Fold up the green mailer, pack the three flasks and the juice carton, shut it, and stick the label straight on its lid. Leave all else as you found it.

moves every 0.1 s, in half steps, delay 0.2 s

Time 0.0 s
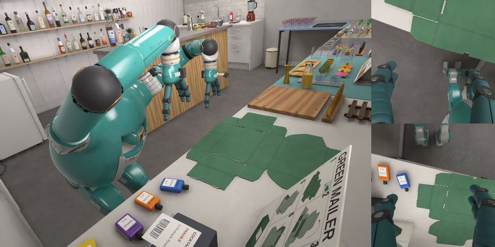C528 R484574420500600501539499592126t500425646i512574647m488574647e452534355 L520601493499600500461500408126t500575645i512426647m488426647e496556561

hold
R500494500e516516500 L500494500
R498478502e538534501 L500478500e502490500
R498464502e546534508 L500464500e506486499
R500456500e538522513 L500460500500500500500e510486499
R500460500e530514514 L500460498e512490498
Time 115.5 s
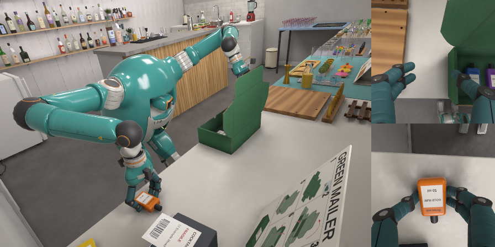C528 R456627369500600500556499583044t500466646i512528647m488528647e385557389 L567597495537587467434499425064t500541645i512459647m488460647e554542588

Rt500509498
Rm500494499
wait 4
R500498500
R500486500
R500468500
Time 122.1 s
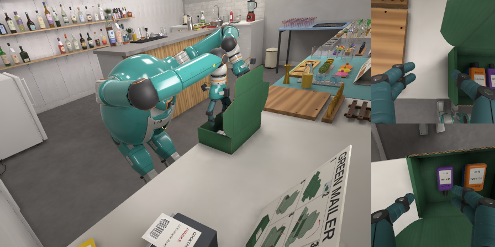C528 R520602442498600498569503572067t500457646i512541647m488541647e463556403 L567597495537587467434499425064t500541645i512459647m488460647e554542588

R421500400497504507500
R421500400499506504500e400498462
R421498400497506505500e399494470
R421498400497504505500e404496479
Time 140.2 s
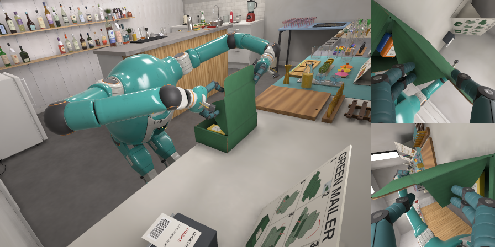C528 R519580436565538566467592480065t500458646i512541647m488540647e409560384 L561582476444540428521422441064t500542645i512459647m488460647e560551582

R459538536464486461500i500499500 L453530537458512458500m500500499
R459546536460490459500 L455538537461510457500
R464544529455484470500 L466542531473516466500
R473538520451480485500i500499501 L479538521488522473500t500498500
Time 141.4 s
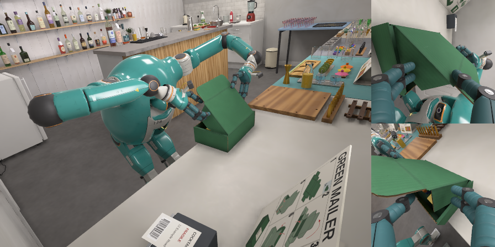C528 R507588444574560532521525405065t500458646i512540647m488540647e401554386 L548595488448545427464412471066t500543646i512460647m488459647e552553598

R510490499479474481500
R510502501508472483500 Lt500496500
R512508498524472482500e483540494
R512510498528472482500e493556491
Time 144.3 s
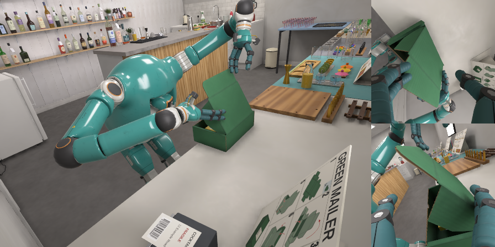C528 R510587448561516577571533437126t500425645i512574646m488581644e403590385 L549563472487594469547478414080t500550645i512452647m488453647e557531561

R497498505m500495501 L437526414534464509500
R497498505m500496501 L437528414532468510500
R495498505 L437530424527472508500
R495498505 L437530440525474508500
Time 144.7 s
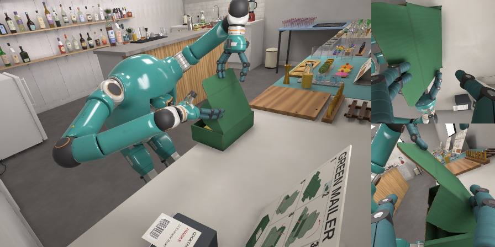C528 R509587448561516578571533437126t500425645i512574646m488574646e402589385 L536567454485598492570505428080t500550645i512452647m488453647e550526531

R497498505m500500501 L443532472517482506500e472502447
R496498503m500501500 L452532507e496496499
R486494486e480504503 L467524523500498500500
R470494458m500501499e463516509
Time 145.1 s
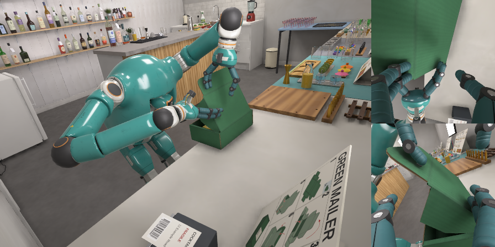C528 R508587449561516578571533438126t500425645i512574646m488573647e402589385 L524573447481598503578517440080t500550645i512453647m488453647e544527518

R475514439496494499500e478542513 L496502503
R499544437487484494500m500501500
R522566444482478490500
R536580452480474489500
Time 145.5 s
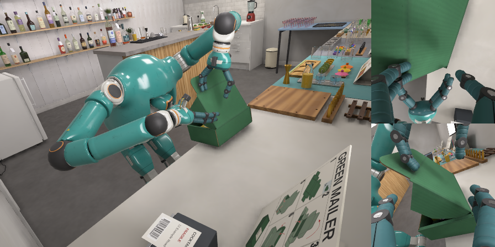C528 R504588440559518579573530439126t500425645i512574646m488574646e396593387 L521575449481598502578516440080t500550645i512453647m488453647e545526520

R539580464480474489500
R541574476482476490500 Li500498500
R538556501487486494500
R533532530
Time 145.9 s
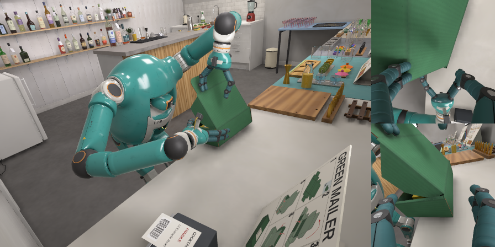C528 R511605430545524586586515451126t500425645i512574646m488574647e410604389 L521576449481598502578517440080t500550645i512453647m488453647e545526520

R522514541496518499500
R513504536498542500500e441496494
R503498524500542500500 L491508507
Rt500502501 L477522520498500498500
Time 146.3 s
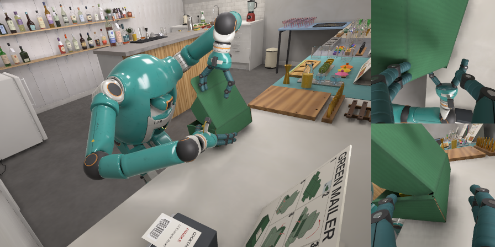C528 R518612436549528582583511446126t500423645i512574646m488574647e417608391 L521576449481598502578517440080t500550645i512452647m488453647e545526520

L469532527495500497500
L467540525495500495500
L474554518495500491500i500507501
L487564506490500487500i500516503
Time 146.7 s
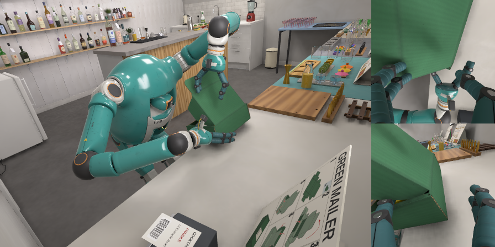C528 R518612438560528575575511435126t500423644i512574646m488574647e409607390 L516579454482598502578515439085t500550645i512441645m488453647e546526523

R503500493502502500500t500505502 L501570496488500488500i500524504
Rt500509504 L509560493491498491500
Rt500512506 L518560485495498491500i500502500m500497501
Rt500515507 L527558474494500489500i500497500m500495502
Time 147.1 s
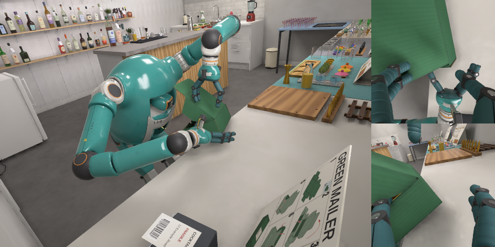C528 R517612439561528575575511435126t500416641i512574646m488574647e409607390 L514589455487599497578508438078t500549645i512454647m488455645e548527526

Rt500517507 L523552475494500489500t500499500m500493503
Rt500518507 L510542486
Rt500517507 Lm500489504
Rt500517507 Li500497500m500485504
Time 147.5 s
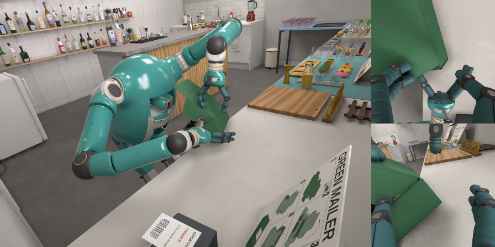C528 R517612439560528575575511435126t500420643i512574646m488574647e408607390 L519594452489599493578504438074t500549645i512454646m488461643e550530525

Rt500518507 Li500495501m500482504
Rt500518506 Li500494501m500479504
Rt500518506 Li500493501m500476504
Rt500518506 Li500492501m500473503
Rt500518506 Lm500472503
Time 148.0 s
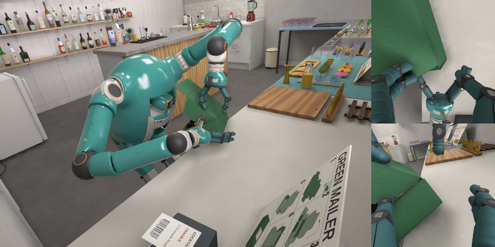C528 R517612439560528575576511436126t500422645i512574646m488574647e408607390 L520594452490599493578503438072t500549645i512456646m488463644e550530525

Rt500519506 Li500492500m500472502
Lm500472501
Rt500520506 Lm500472500
Rt500521507 Lm500471500
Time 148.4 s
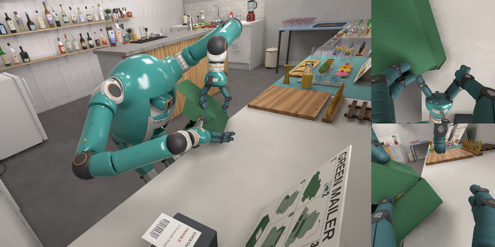C528 R517612439560528575576511436126t500422644i512574646m488574647e408607390 L520594452490599492578503438076t500549645i512452647m488460646e550530525

R514498482502504502500 L495536495503498495500m500470499
R515500480t500522507 L499536490506498497500i500497500m500470499
R519502479505504503500t500523507 L502538488508498499500i500498499m500470498
R521504477505504505500 L504540485510498503500i500500499m500470498
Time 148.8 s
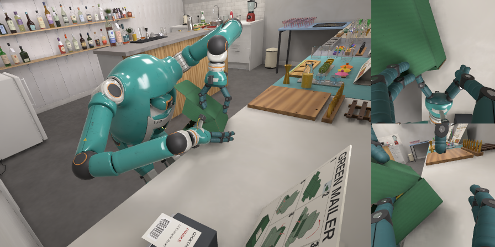C528 R517612439560528575576511436126t500422644i512574646m488574647e409607390 L520594451489599493578504438078t500549645i512449647m488459646e550531525

R523504475505504505500t500524507 L506540483511498505500m500469498
R523506475505504505500t500525507 L508540483511500505500i500503500
R523506475505504505500t500526508 L506538485510500503500
R521506475505504503500 L504536487510500503500m500468497
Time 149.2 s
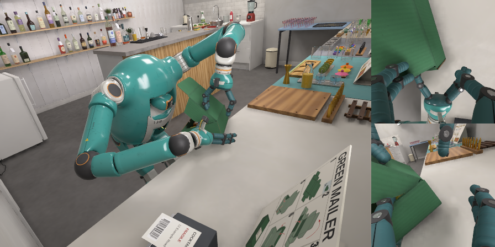C528 R519613438559528576575516436126t500422644i512574646m488574647e411608390 L524596448481598500578515439079t500549645i512449646m488457646e551536520

R521506477505504503500t500526508 L499534490508500503500i500502500
R519504479t500527508 L495532493506500501500
R515502480t500528508 L492530497m500467496
Rt500529508
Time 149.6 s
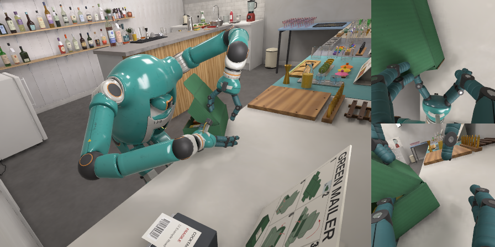C528 R521614436558527577575519437126t500422644i512574646m488574647e413608390 L527598446475597505577523441077t500549645i512451646m488457646e550539516

Lm500466496
Rt500530508 L484524502
R514502482500504502500 L486524500
R516504482502504502500t500531508 L490528497506504497500m500466496
R517504479503504504500 L495530495508504501500
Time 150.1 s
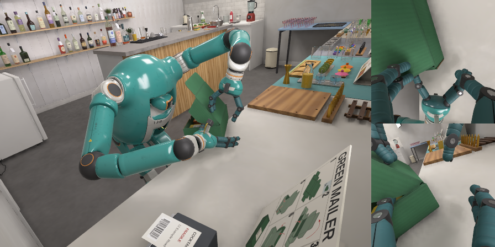C528 R521614436558527577575520437126t500422644i512574646m488574647e414608390 L528598445473596506577525441078t500549645i512452646m488456646e550540515

R521506477503504504500t500532508 L501532490508502503500
R523508475503504504500 L504532487509502505500
R524508472505504505500t500532508 L506530487509502505500m500465495
R526508472 L506528485509502505500
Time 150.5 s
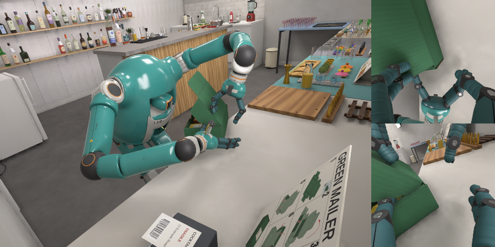C528 R522615435557527578575523438126t500423645i512574646m488574647e416609391 L531600443469594510575531442078t500549645i512452646m488456646e549545510

R528508472503506504500 L508524485508502503500
R530508469503506504500 L508522483506502501500
R532506469t500532508 L508518483
R534506469 L508516483
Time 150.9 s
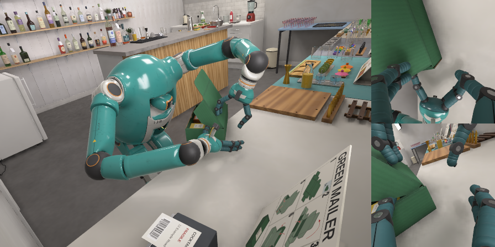C528 R525616432556526579574526438126t500424645i512574646m488574647e419609391 L535602440463592516573539445081t500549645i512452646m488450646e545550503

R536504469 L508514483m500474496
R536504469t500533508 L507514481m500476496
R534504471t500534508 L507514481m500477497
R533504473 L504512483m500478497
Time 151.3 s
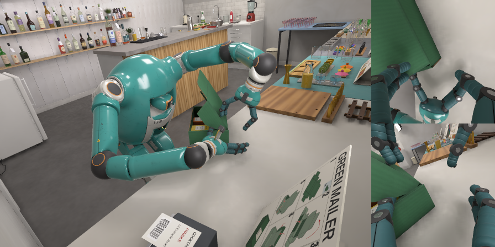C528 R529616429555526579575527439126t500423645i512574646m488574647e423609392 L539603437462591516573540445082t500549645i512452646m488447646e543552500

Rt500535508 L496512488m500480497
Lm500480498
Lm500481498
Rt500536508 Lm500482498
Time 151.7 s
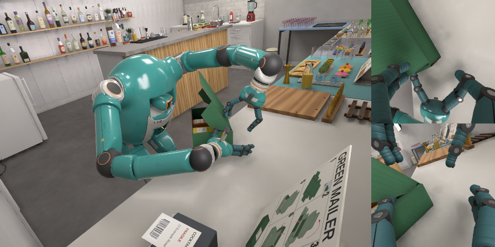C528 R532616426555526579575527439126t500423645i512574646m488574647e427609392 L542603435462591517573540444082t500549645i512452646m488447646e538554495

L489514494m500483498 B501501498
Lm500484499 B506504488
Lm500485499 B515510470
R518506485t500535507 Lm500485499 B523515454
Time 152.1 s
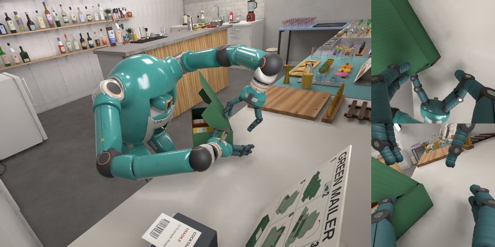C528 R532616425556526578574527438126t500424645i512574646m488574647e426609392 L542603434463591517572540443082t500549645i512452646m488448646e539554493

Lm500484499 B527518446
Lm500484499 B526517449
Lm500485499 B520514459
B511508477
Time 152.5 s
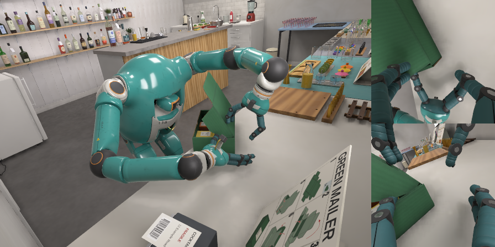C528 R529616409568526569563527428126t500425646i512574646m488574647e419609393 L540602417465591523562541433081t500549645i512452646m488450647e546554476

hold
Lm500485500
hold
Rt500532506
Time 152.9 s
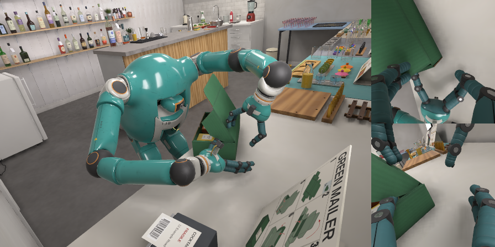C528 R528616405571526566560527425126t500426646i512574646m488574647e418609393 L539602412466591524559541431080t500549645i512452646m488452646e547554471

Rt500531506
hold
Rt500530506 Lm500482500
hold
Rt500529506
Lm500481500
R498502498500500500500t500528506 L502500498500500500500
R496502503 L506498499
R496506503t500523505 L504500499
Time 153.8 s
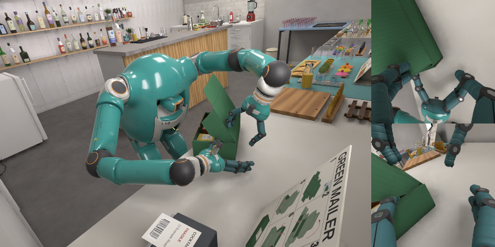C528 R528616405570526566560527425126t500428647i512574646m488574647e417609393 L539602412466591524559541431079t500549645i512452646m488453647e547555471

R496506501t500518504 L502498502
R496508501t500515503 L508496501m500486497
Rt500510502 L518494499m500489497
Rt500506501 L528492500500500498500m500494497
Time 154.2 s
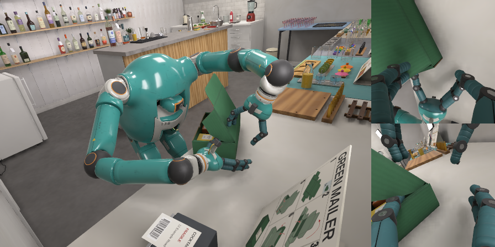C528 R526615407570525567561528426119t500438650i512574646m488574647e415609393 L541601413465591524559541431083t500549645i512452646m488445648e547554471

Rt500503501 L539488503499500496500m500503499
Rt500501500 L544486512499500494500m500512501
Rt500498499 L546482522497500492500m500513501
Rt500497499 L547478532497500490500m500510501
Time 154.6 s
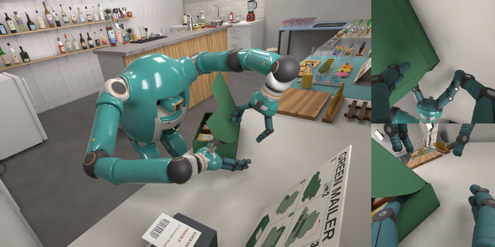C528 R526615407570525567560529426119t500438650i512574646m488574647e415609393 L546599413467591524560540431086t500549645i512452646m488438645e546554470

Rt500496499 L548476540497500490500
R498504498t500495498 L543474546499500492500
R495496497t500494498 L538472553499500492500
R488490488t500494498 L535472564497500492500m500501500
